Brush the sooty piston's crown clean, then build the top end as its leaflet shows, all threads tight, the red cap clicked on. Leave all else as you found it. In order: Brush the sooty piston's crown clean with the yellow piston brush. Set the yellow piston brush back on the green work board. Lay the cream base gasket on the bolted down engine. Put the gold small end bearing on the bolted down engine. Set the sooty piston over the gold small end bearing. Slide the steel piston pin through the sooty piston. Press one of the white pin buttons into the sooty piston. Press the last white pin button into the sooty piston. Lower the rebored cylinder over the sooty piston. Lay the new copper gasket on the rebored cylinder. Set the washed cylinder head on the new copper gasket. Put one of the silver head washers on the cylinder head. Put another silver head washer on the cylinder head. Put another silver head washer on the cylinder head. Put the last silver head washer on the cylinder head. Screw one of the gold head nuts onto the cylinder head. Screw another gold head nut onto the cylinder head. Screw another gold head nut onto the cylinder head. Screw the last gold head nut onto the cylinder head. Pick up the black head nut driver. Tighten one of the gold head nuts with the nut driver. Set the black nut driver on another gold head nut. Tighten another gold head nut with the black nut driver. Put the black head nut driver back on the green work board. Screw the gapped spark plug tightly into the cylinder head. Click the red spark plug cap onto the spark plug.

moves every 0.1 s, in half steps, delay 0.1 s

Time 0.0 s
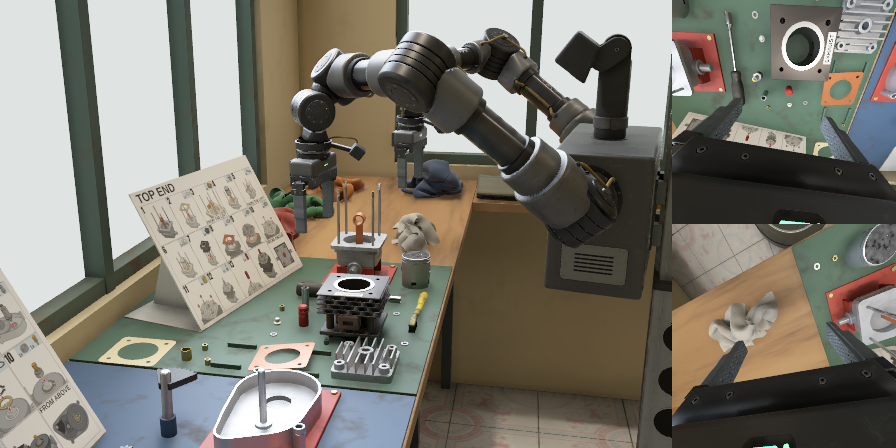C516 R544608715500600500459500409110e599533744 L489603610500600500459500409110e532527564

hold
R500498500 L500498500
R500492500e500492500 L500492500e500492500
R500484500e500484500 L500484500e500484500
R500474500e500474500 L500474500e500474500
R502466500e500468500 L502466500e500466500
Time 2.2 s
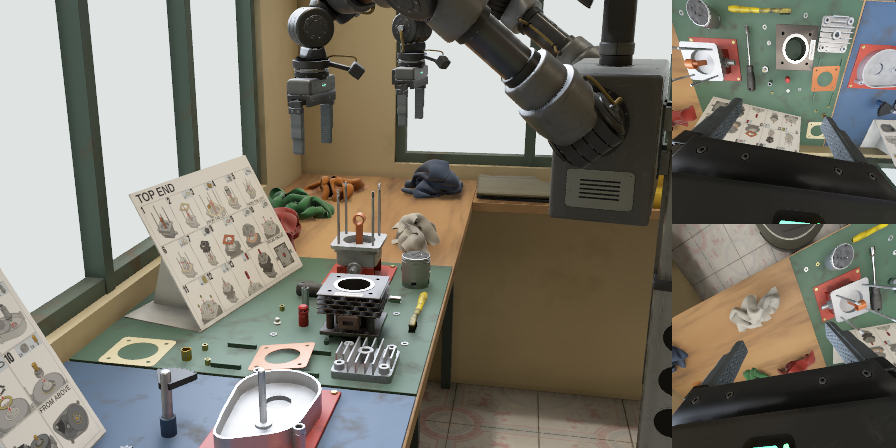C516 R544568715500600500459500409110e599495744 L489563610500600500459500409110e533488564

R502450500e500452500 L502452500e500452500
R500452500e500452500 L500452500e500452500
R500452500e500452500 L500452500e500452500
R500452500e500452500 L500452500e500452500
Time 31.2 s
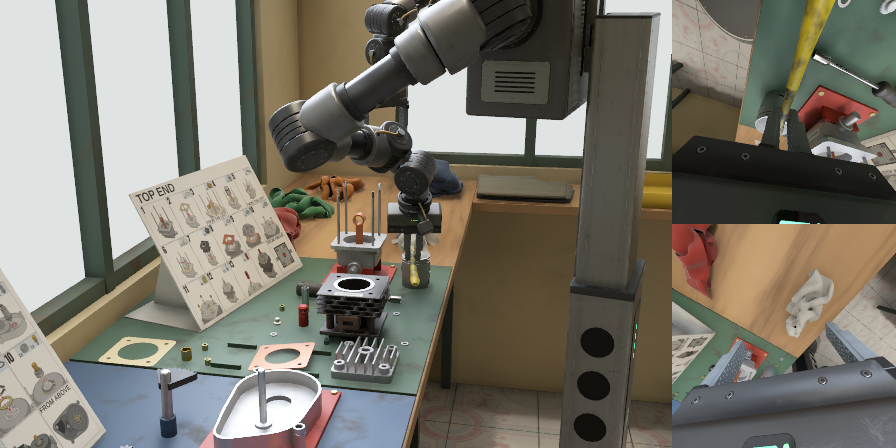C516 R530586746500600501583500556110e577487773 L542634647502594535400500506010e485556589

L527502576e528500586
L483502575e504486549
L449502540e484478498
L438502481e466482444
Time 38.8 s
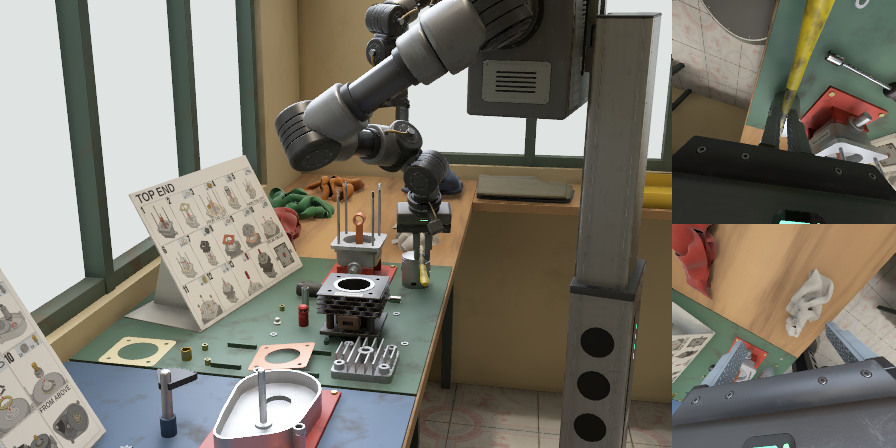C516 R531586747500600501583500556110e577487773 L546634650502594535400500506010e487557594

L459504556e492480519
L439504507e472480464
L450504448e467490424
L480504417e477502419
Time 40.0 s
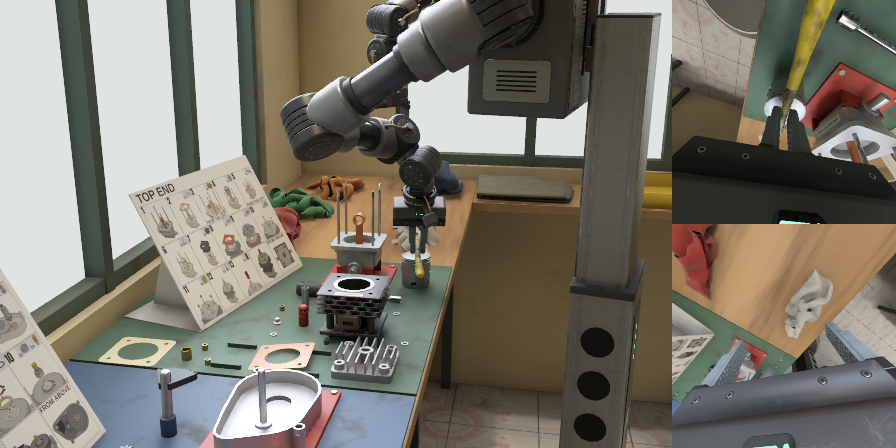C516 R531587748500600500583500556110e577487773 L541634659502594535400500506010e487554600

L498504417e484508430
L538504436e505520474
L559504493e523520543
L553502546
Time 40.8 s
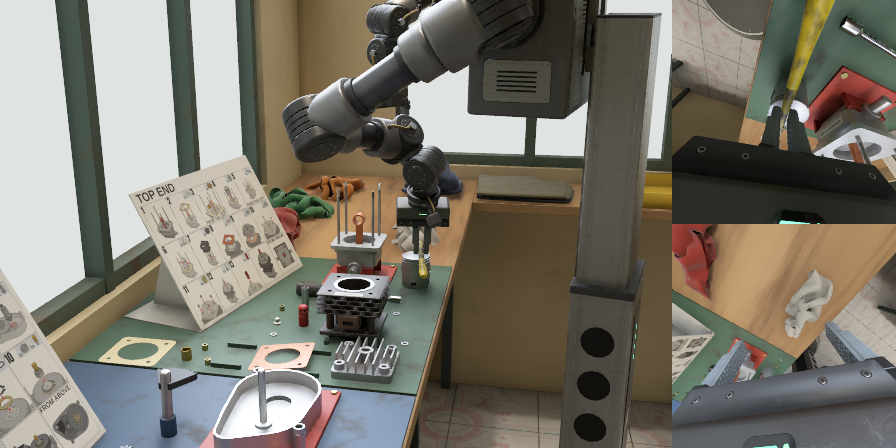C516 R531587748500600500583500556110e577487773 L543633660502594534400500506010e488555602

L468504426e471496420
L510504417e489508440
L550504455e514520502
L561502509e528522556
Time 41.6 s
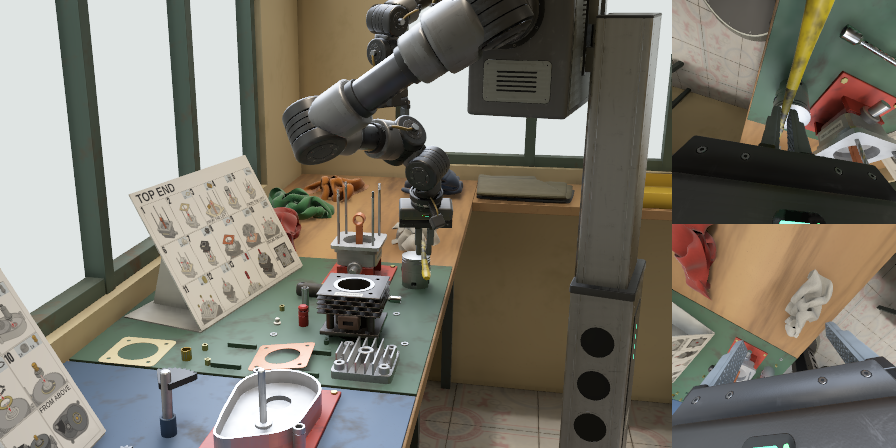C516 R531586748500600500583500556110e577487773 L546633658502594534400500506010e489556602

L450470480e462468463
L424472459e448462425
L426480457e451466418
L445486469e469474438
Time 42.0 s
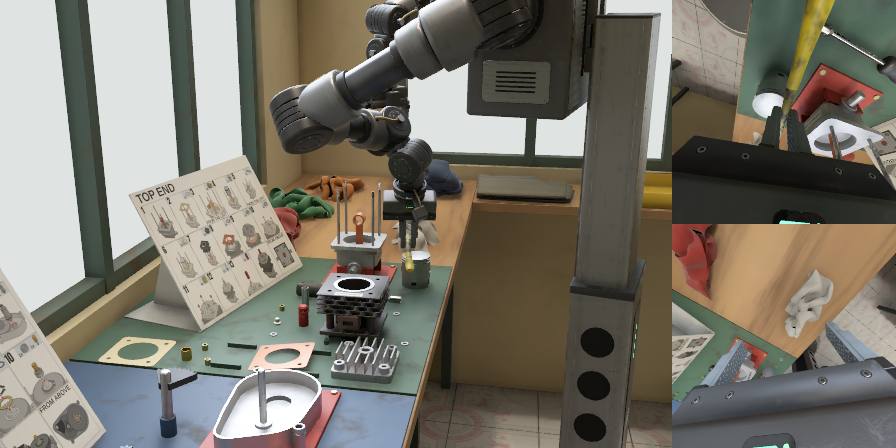C516 R531586747500600500583500556110e577487773 L536629655502594534400500506010e484551599

L472494485e484486466
hold
L500500500
hold
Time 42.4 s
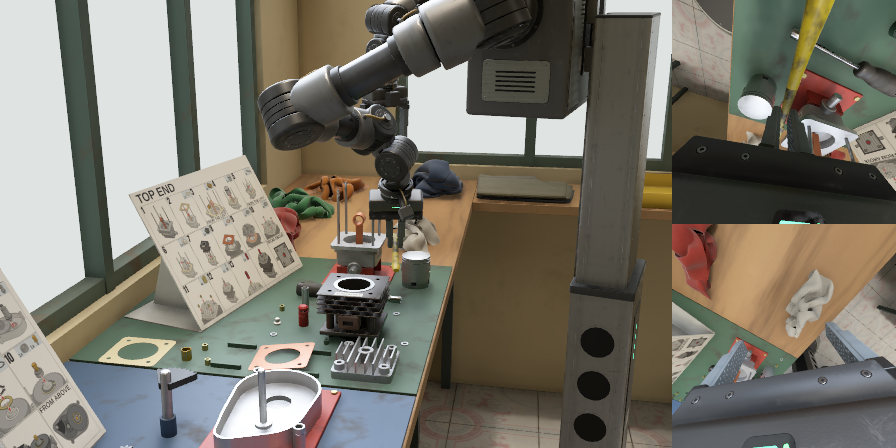C516 R531586747500600500583500556110e577487773 L531628652502594534400500506010e480547590

hold
L500490498
L500482498500504500500
L508482497497518506500
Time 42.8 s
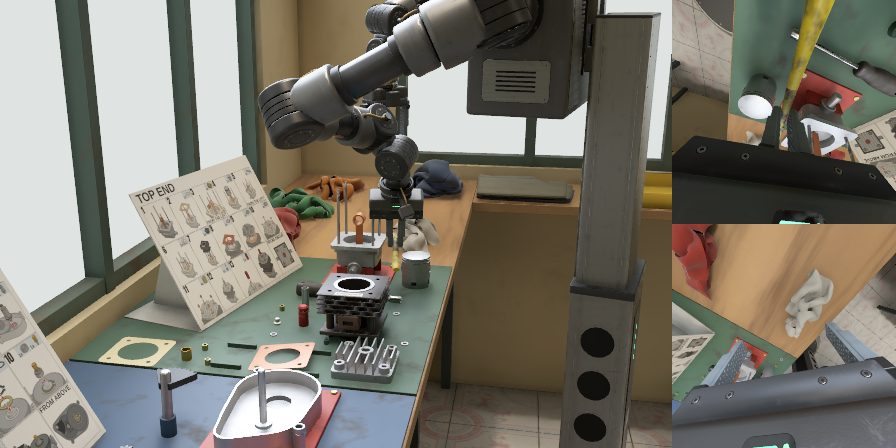C516 R531586747500600500583500556110e577487773 L531626652502594534400500507010e480546591

L517490492493536511500
L528498483488558517500
L533502480486570520500
L535506476485578524500e517480579
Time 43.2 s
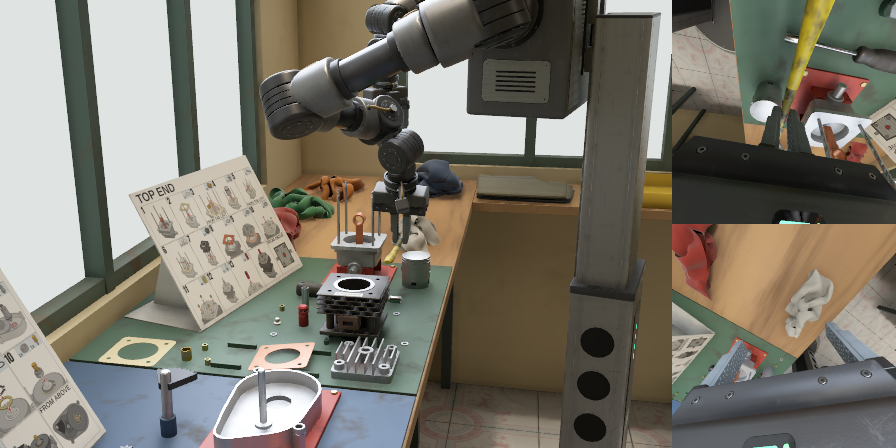C516 R531586747500600500583500556110e577487773 L534625650503596529406493532010e480544596

L535506476483582524500
L531506473483586522500
L529506473482586518500
L524506471482586516500
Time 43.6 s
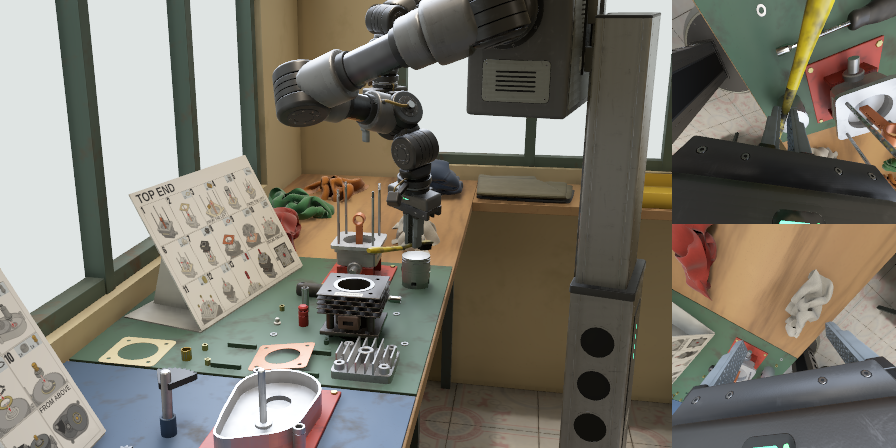C516 R531586747500600500583500556110e577487773 L541626644501599516443487581010e485540613

L519506472482586514500
L518506470482586512500e524486553
L516506470481586508500e525468561
L512504467481586506500e524464557
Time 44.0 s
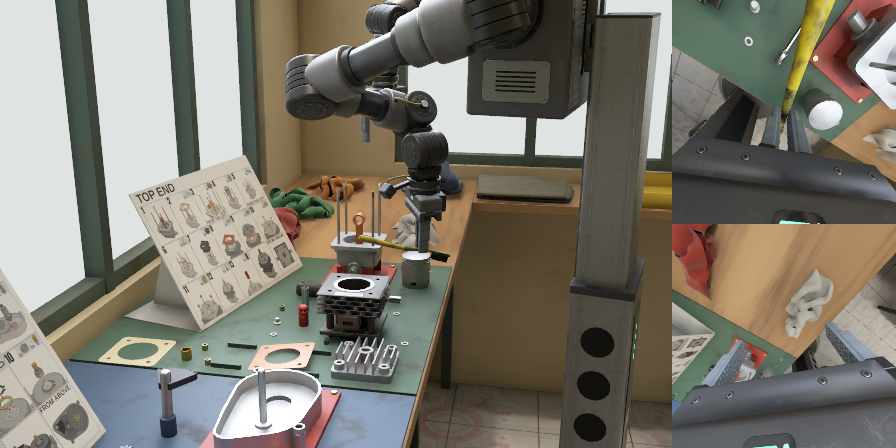C516 R531586747500600500583500556110e577487773 L544627640500600506489494599010e488539620

L508504469481586504500e521474543
L506504466480586500500e517490526
L502504464480586498500e514496520
L498504462478586495500e512496518
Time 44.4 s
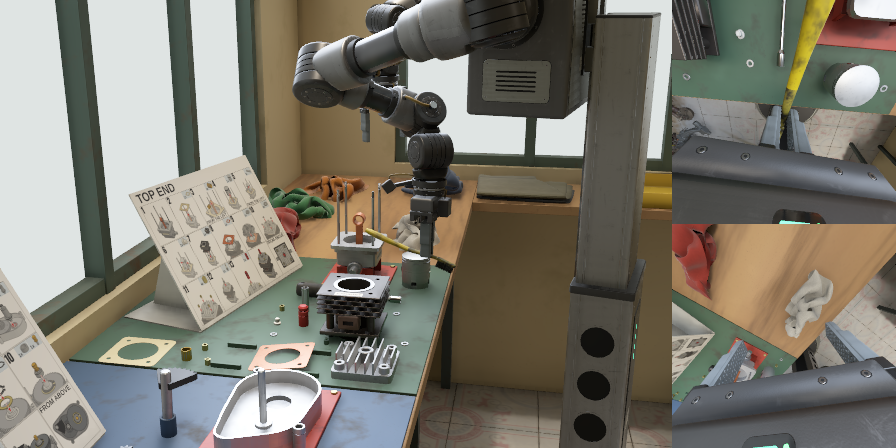C516 R531586747500600500583500556110e577487773 L546628634498600494544506589010e492534629

L494504461479586493500e512496516
L492504463479586491500e507496511
L488506462479586488500e504502502
L485504460478586485500e499508494
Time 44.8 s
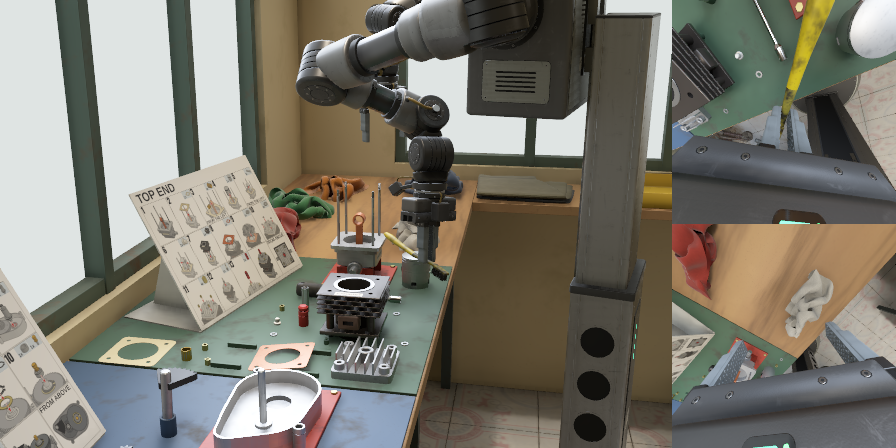C516 R531586747500600500583500556110e577487773 L545629626496598482585513551010e494533632

L481504457478584483500e497506494
L481504457478580481500
L478508461480576484500
L483524470483556488500
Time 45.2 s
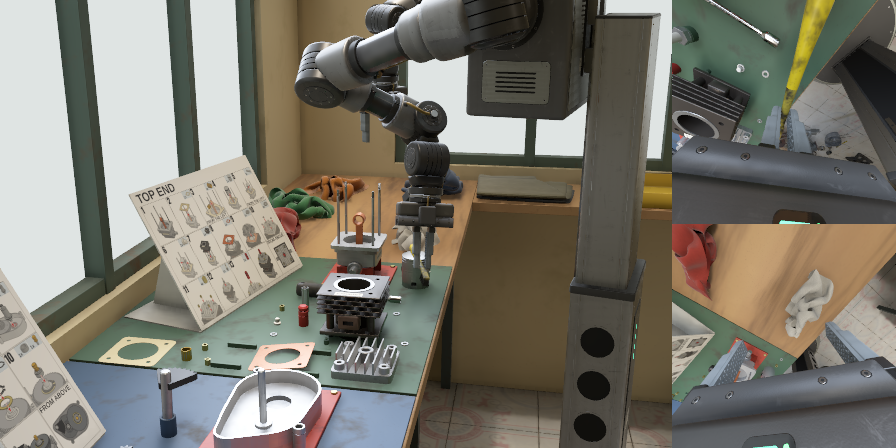C516 R531586747500600500583500556110e577487773 L541630619494596471600506498010e494534631

L489544477491534493500
L494560479496514496500
L493566477
L493564475
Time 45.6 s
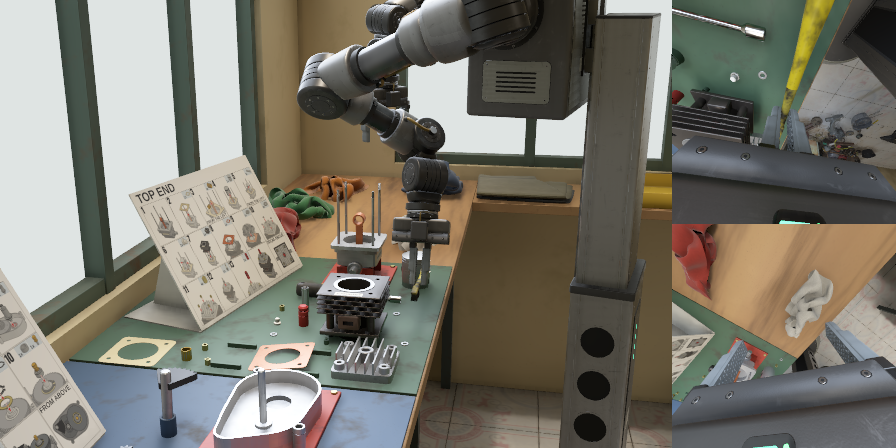C516 R531586747500600500583500556110e577487773 L539638614492594467597500476010e495539629

L495560477e502548464
L496546483e503540470
L499532492e505530478
L498522498e504522484
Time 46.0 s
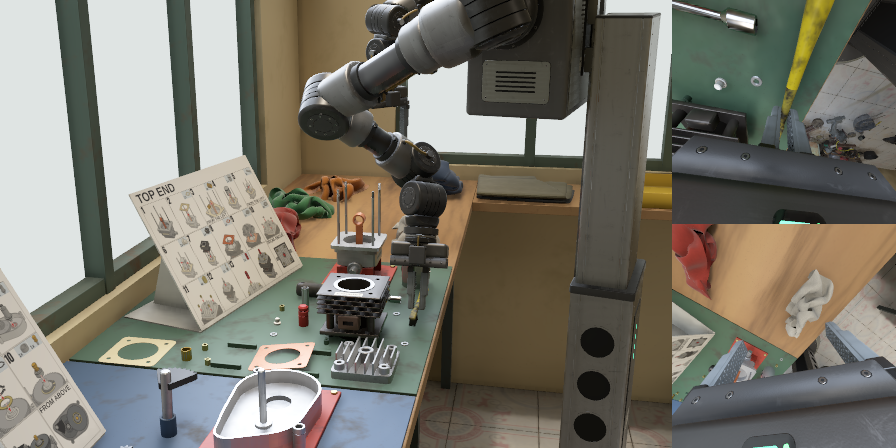C516 R531586747500600500583500556110e577487773 L538649610492594467597500476010e495549622

L500516498e504520484
Le501512490
L502504498500500500500
L500500500
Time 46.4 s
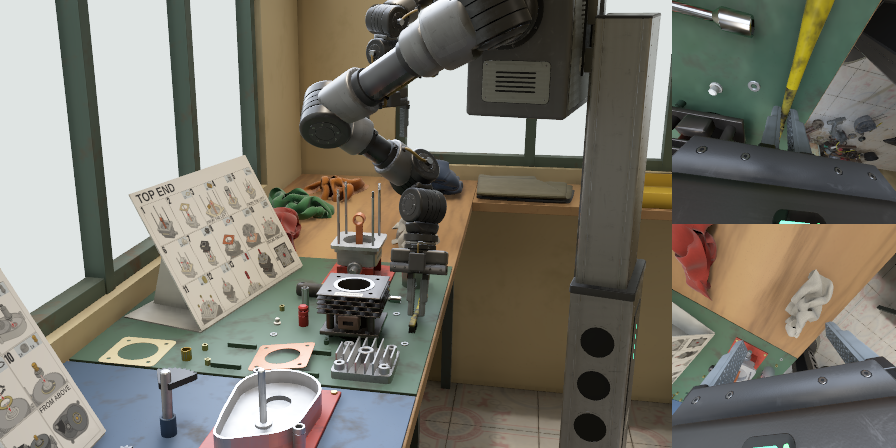C516 R531586747500600500583500556110e577487773 L538651610492594467597500476010e496552620

hold
hold
L500500500500500500516
hold
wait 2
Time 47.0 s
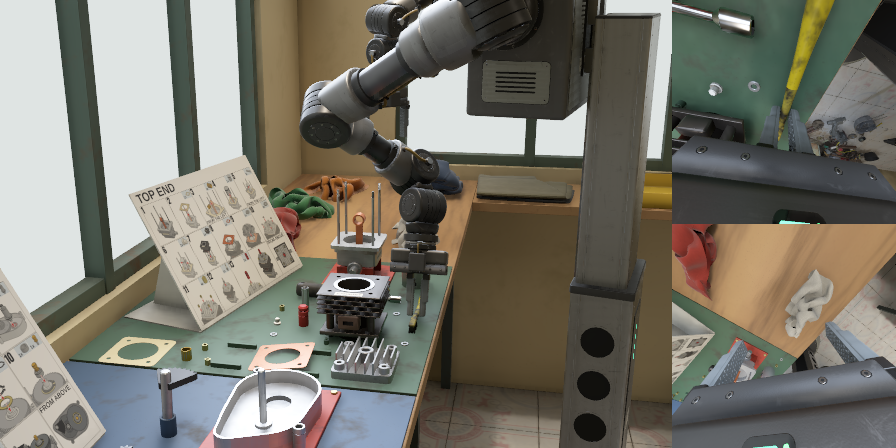C516 R531586747500600500583500556110e577487773 L538651610492594467597500476020e496552620

hold
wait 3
L502492502
L501482506
L504462515
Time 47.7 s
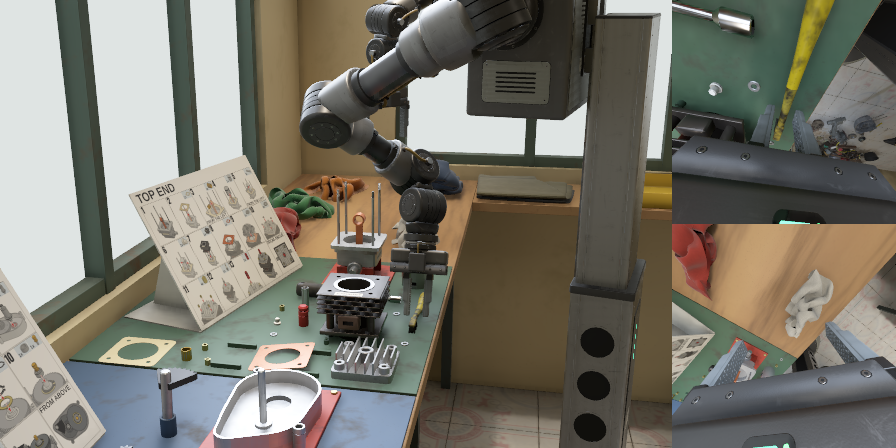C516 R531586747500600500583500556110e577487773 L538651610492594467597500476026e496552620

L506446519
L505436523
L506438521
L504452517
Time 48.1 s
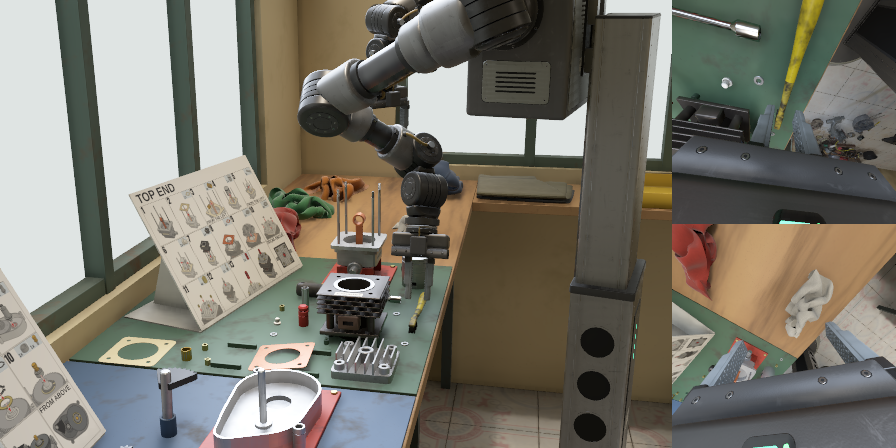C516 R531586747500600500583500556110e577487773 L539642613492594467597500476026e495546624

L503466510
L502484504
hold
hold
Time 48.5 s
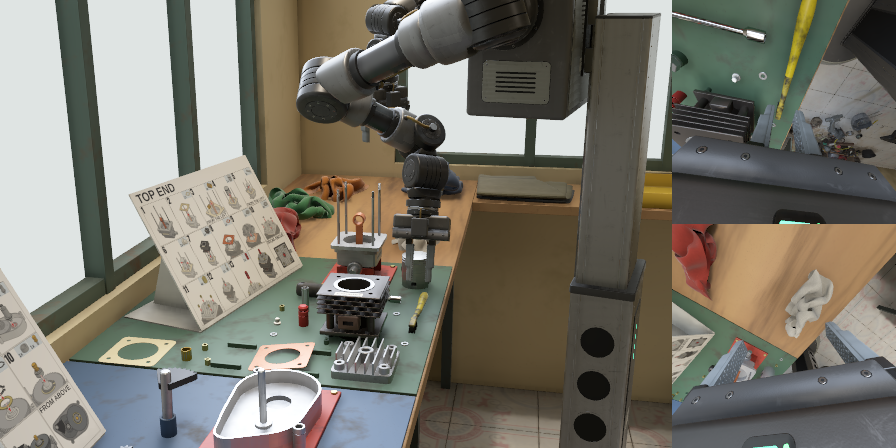C516 R531586747500600500583500556110e577487773 L540635616492594467597500476026e494541628

B500500499
L500500500 B500500490
B500500474
R504500502 B500500455
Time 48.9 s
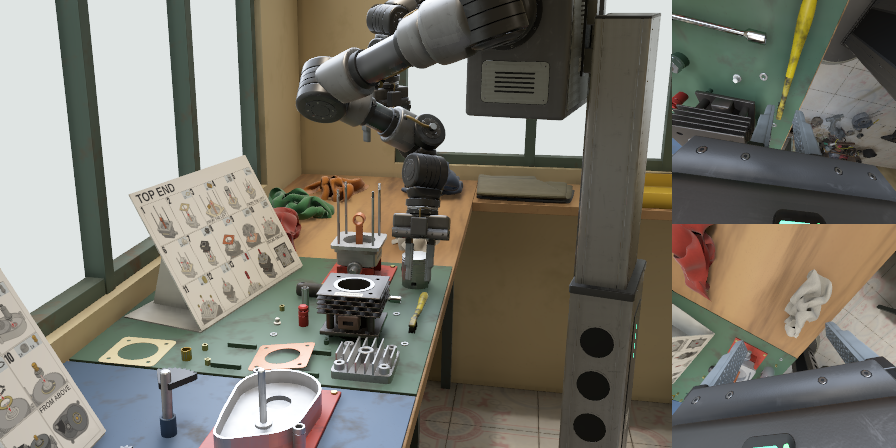C516 R532586748500600500584500554110e578487773 L539635617492594467597500475026e494541628

B500500441
L504498504 B500500434
B500500432
B500500439
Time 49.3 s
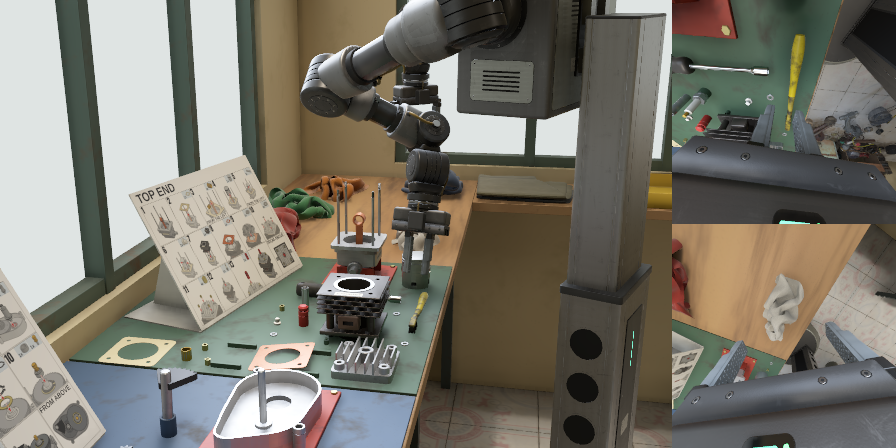C516 R555587759500600500592500540110e601487776 L540635628486594469591500459026e496541645

B500500452
B500500469
B500500488
R494500497
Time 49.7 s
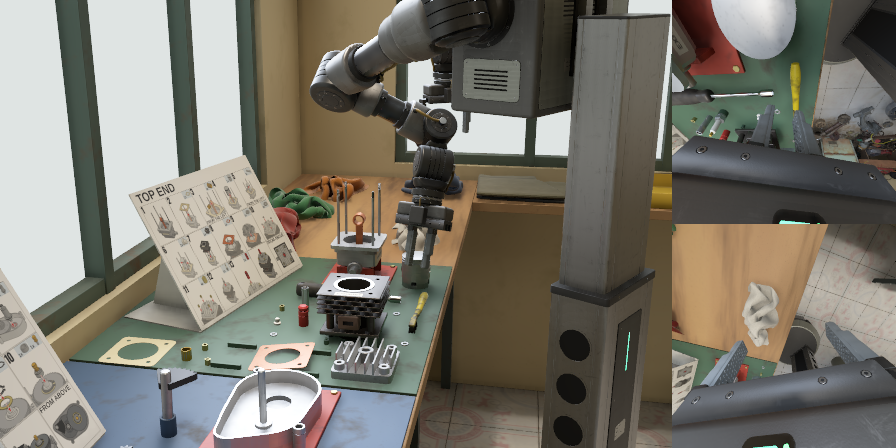C516 R572586765500600500596500528110e624487775 L541635637482594471585500448026e501541661

L496502498
hold
L500500498
hold
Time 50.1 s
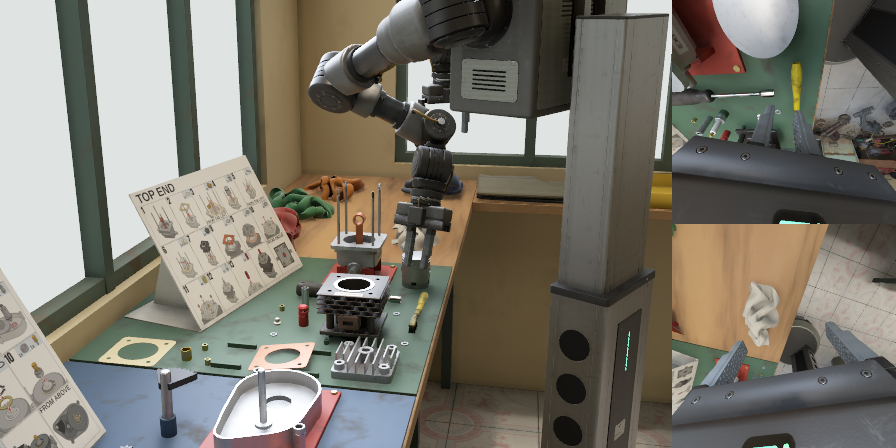C516 R571586764500600500596500528110e623487775 L540635636483594471586500448026e500541661

hold
hold
hold
L492494497502496500503e496490502
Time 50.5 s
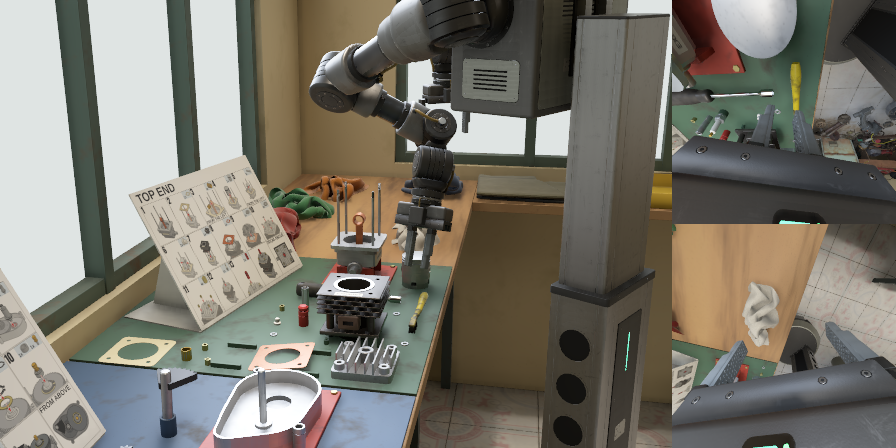C516 R571586764500600500596500528110e623487775 L540635636483594471586500448026e500541661

L487484492504488502500e489474505
L471470487505478505500e475454503
L458456479507468507500
L437440470511454509500
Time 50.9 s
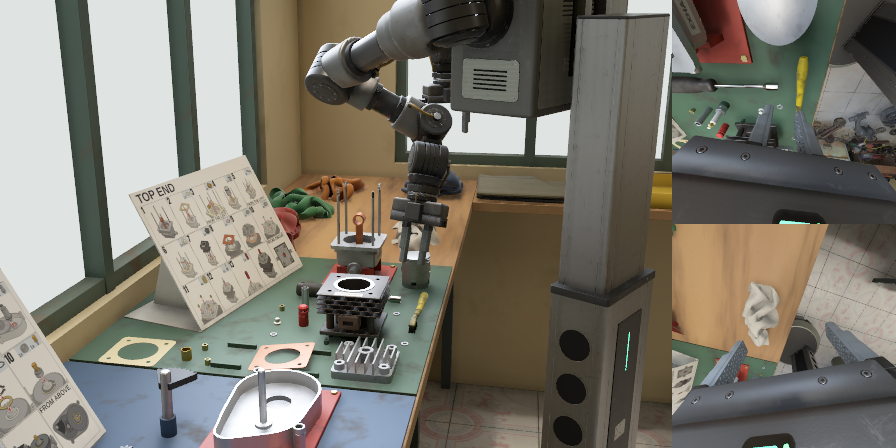C516 R571586764500600500596500528110e623487775 L537631635483594472590503456029e499537662

L424432463514442514500
L408440457516430514500
L401456452516424516500
L393478449518418514500
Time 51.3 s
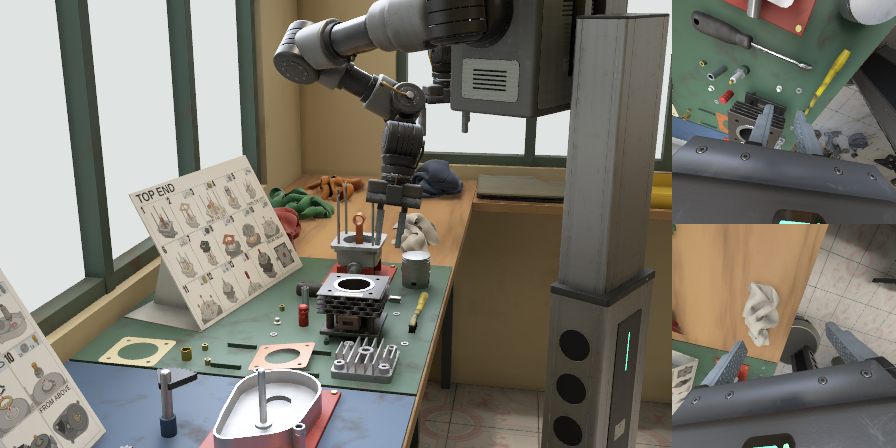C516 R571587764500600500596500528110e623487775 L520619627486596475599515501029e478522648

L391496447518416514500
L391508447518416514500e403482315
L391514449516416514500e423498296
L391516449516414514500e444502288
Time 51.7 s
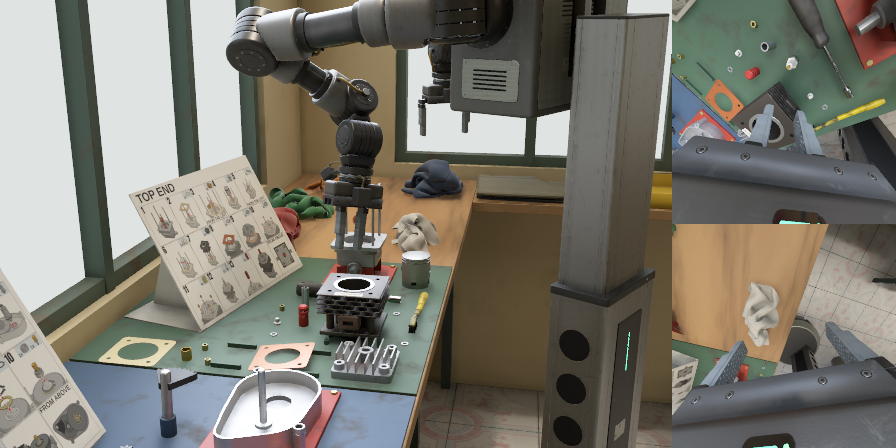C516 R571587764500600500596500528110e623487775 L500619617490597480582520554029e459518615

L389518447516414514500e468504289
L391520447515416512500e492504310
L393522447515416510500e505496333
L389524449515414510500
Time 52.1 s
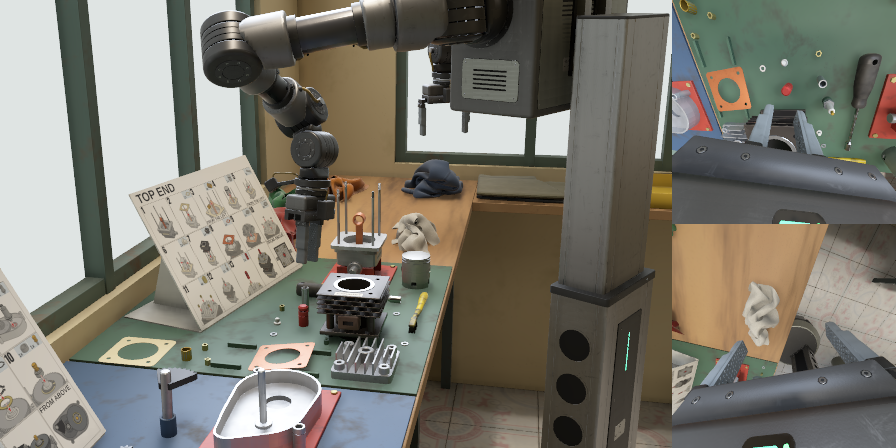C516 R571586764500600500596500528110e623487775 L479623607492598484538517591029e456518578

L391526449515414508500
L389526449513414508500
L389528449513412506500
L391530449511412505500
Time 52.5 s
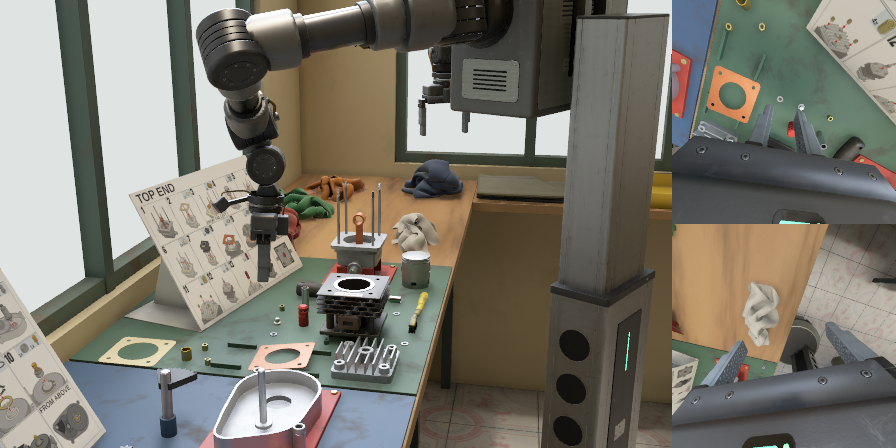C516 R571586764500600500596500528110e623487775 L461628599495599489490511599029e459517563

L391532449512412503500
L391532449510414503500
L393532451510416503500
L395532451508416501500e500524514
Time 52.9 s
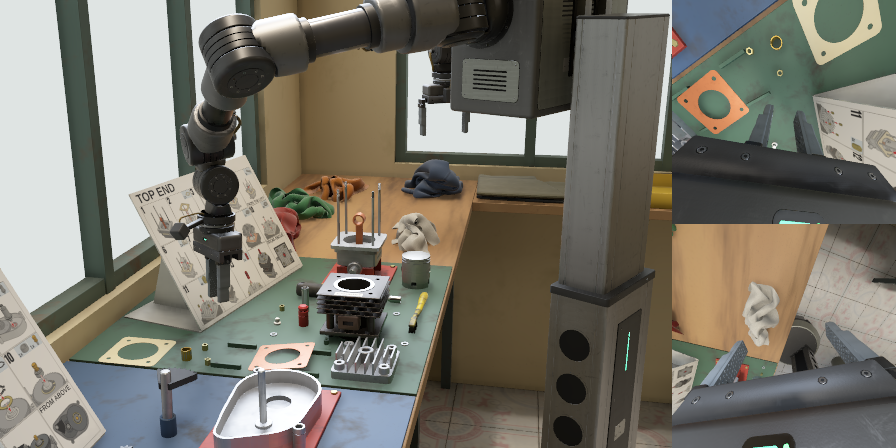C516 R571586764500600500596500528110e623487775 L441634589498600494437504578029e462519556

L401532454508420501500e497530528
L412528461508430501500
L427524467506442501500
L450516476504460502500
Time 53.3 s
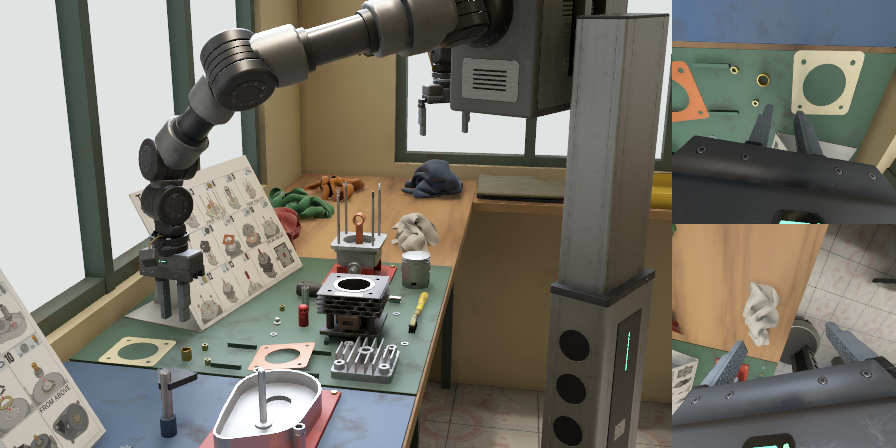C516 R571586764500600500596500528110e623487775 L421640580501600499406501534029e461527561

L468508484502476502500
L485504494502488502500
hold
hold
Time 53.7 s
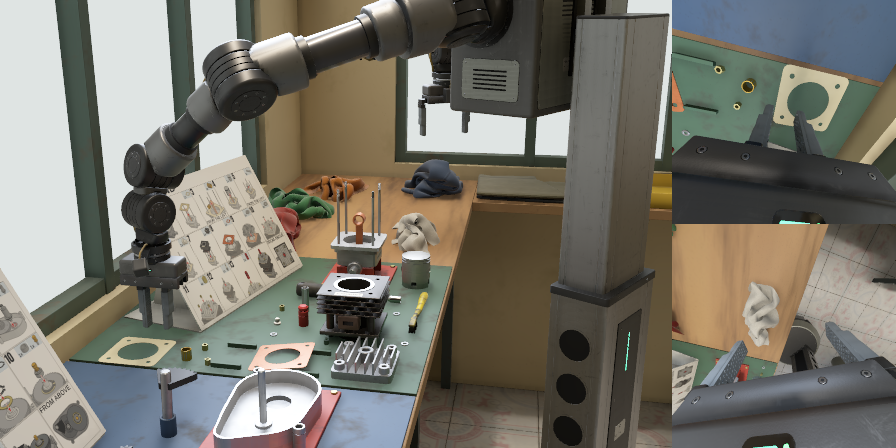C516 R571586764500600500596500528110e623487775 L417641578500600501403500523029e462529564

hold
hold
L500506498
L502514498498500500500
L502528496
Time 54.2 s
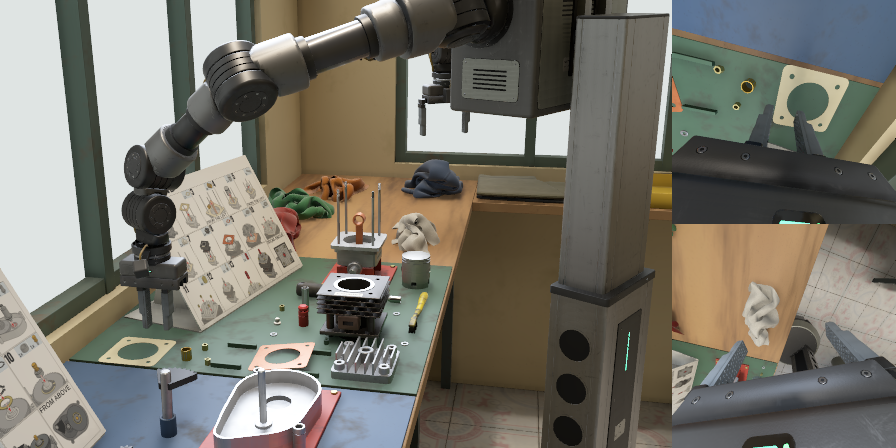C516 R571586764500600500596500528110e623487775 L417642578500600500403500523029e462530564

L502538496
L503544494
L500538496
L502530498
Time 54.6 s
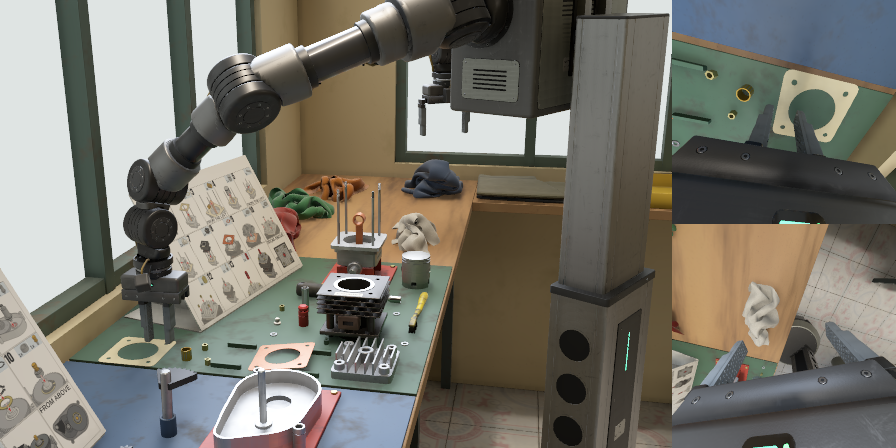C516 R571586764500600500596500528110e623487775 L418650577500600500403500523029e463537568

L500520500
L502512500
L500504500
hold
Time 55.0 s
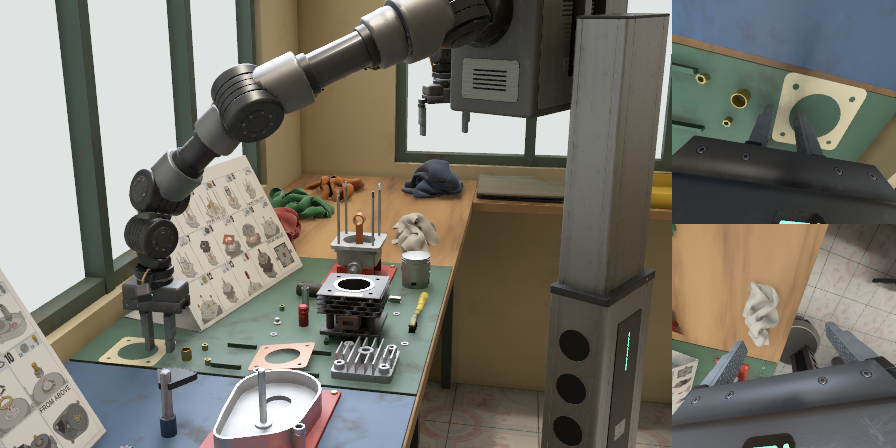C516 R571586764500600500596500528110e623487775 L418653577500600500403500523029e463539570

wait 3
L500500500
L500502500
hold
L500504500
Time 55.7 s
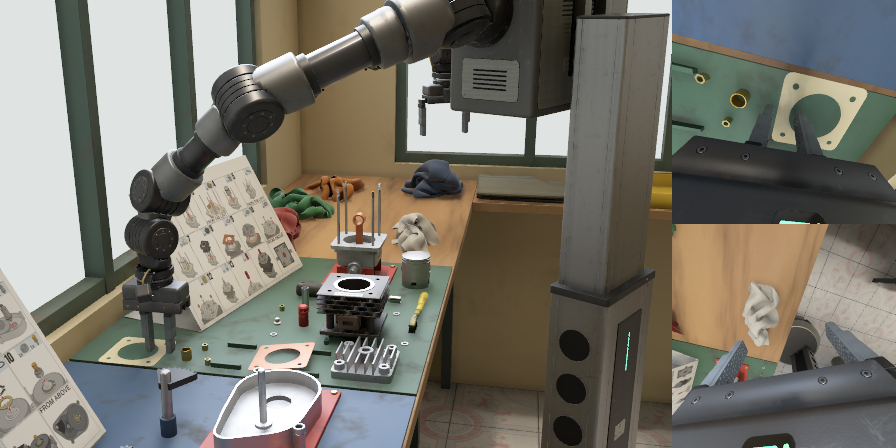C516 R571586764500600500596500528110e623487775 L418653577500600500403500523029e463540570

hold
L500504500
L500504500500498500500
L500506500
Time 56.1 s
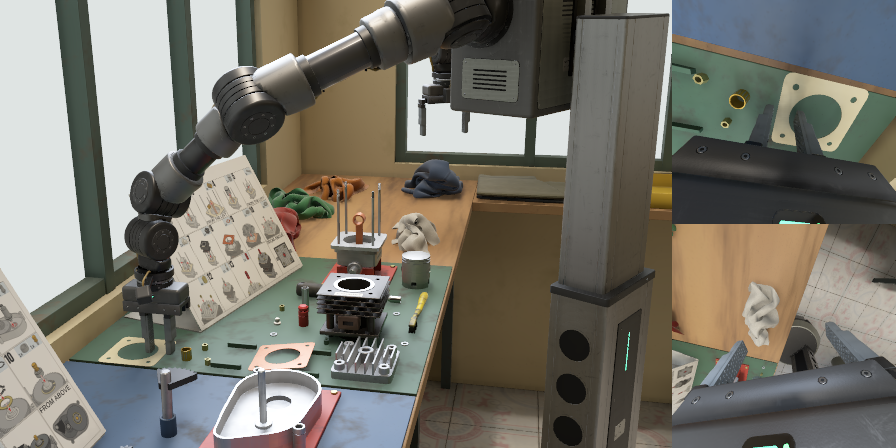C516 R571586764500600500596500528110e623487775 L418654577500600500403500523029e464541571

L500506500
hold
L500500500
hold
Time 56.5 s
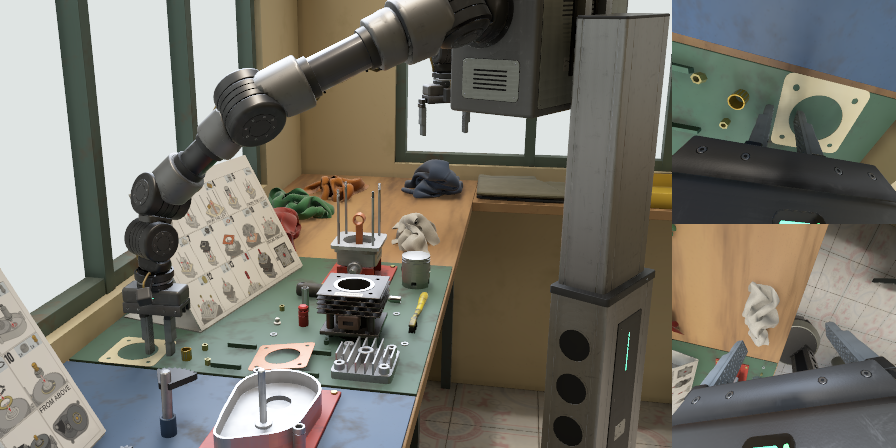C516 R571586764500600500596500528110e623487775 L418654577500600500402500522029e464541572

hold
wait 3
L502500498
L502502498500500500491
hold
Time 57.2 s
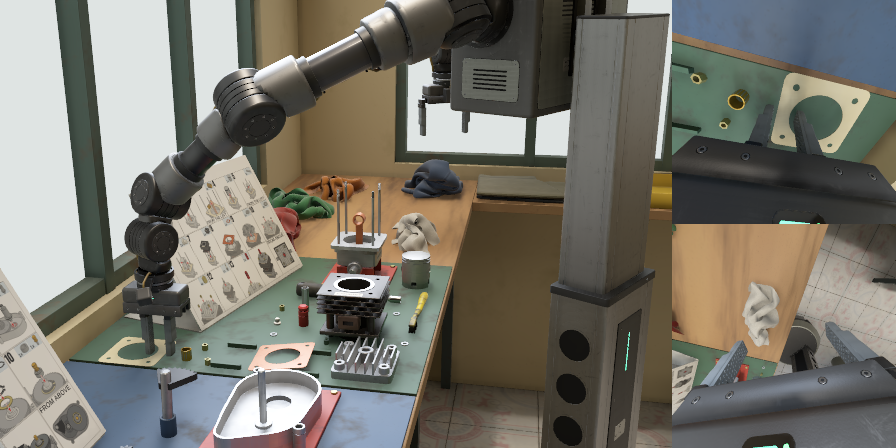C516 R571586764500600500596500528110e623487775 L418654577500600500403500522029e464541572

hold
hold
hold
L498502498
L497502494
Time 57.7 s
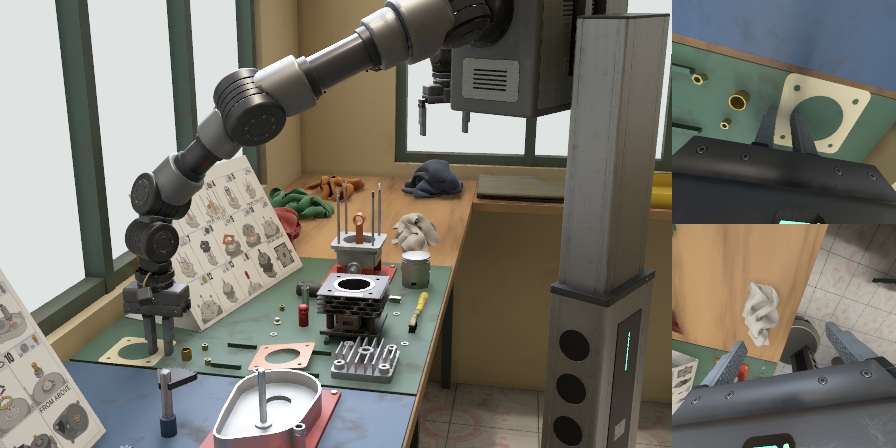C516 R571586764500600500596500528110e623487775 L418654577500600500403500522021e464541571

L495502487
L496502483
L496502481
L496502481
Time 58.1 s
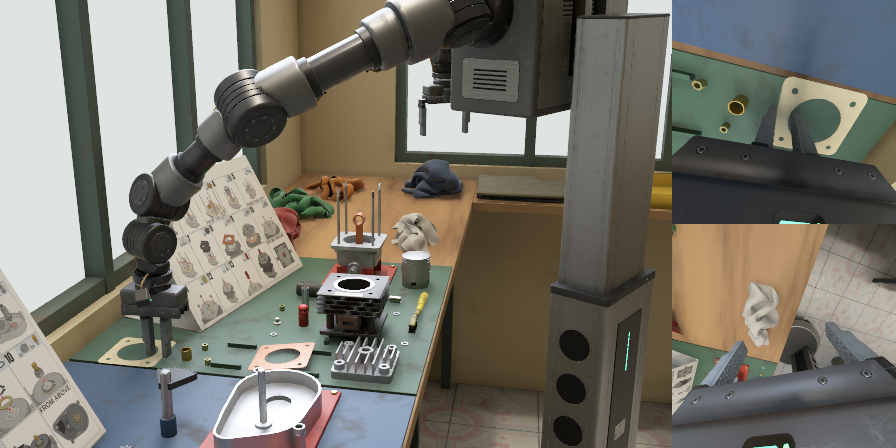C516 R571587764500600500596500528110e623487775 L417654575500600500402500522021e464542571

L496502481
L496502481
L496502481500502500500
L496502481
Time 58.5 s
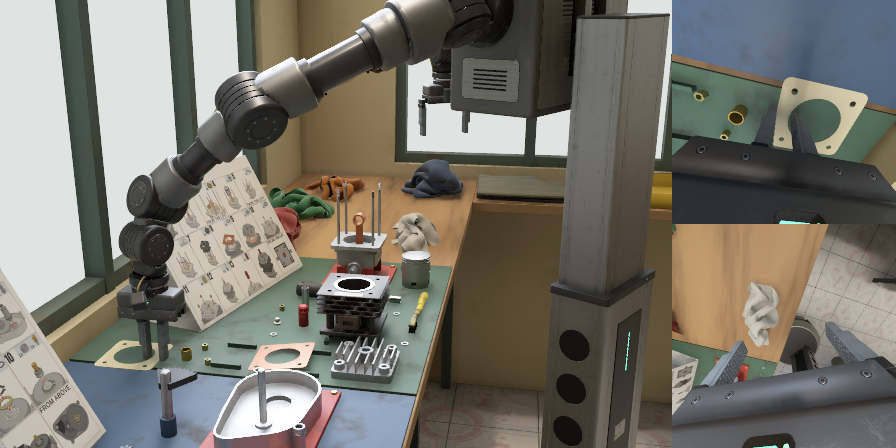C516 R571586764500600500596500528110e623487775 L416654572500600500403500522021e464542571

L496502481
L494502481
L496502483
L496502483
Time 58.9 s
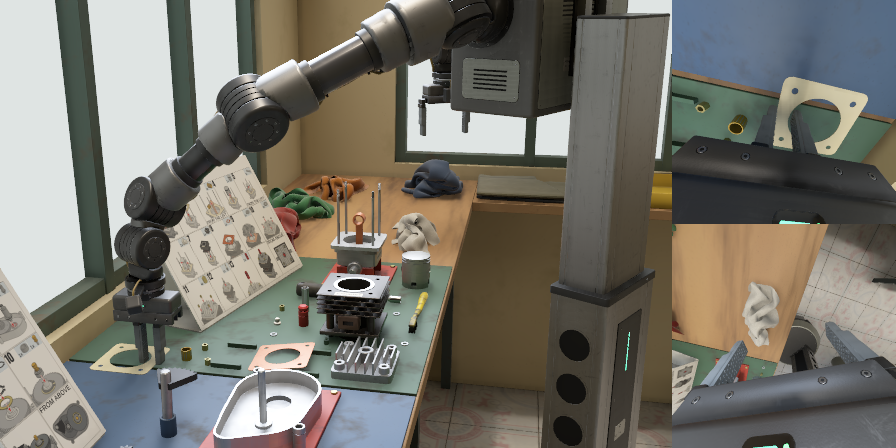C516 R571586764500600500596500528110e623487775 L415654568500600500403500523021e465544570

L496502483
L496502483
L496502483
L496502481
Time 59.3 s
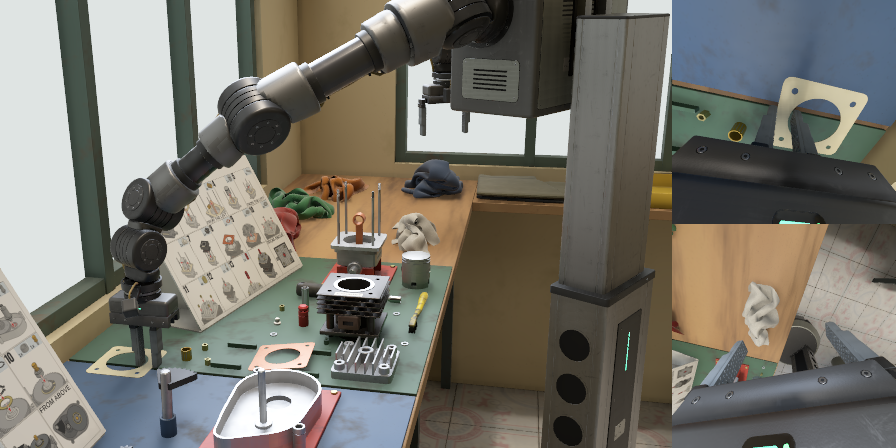C516 R571586764500600500596500528110e623487775 L415654565500600500403500523021e466545570

L496502483
L496502483
L496502485
L497502490
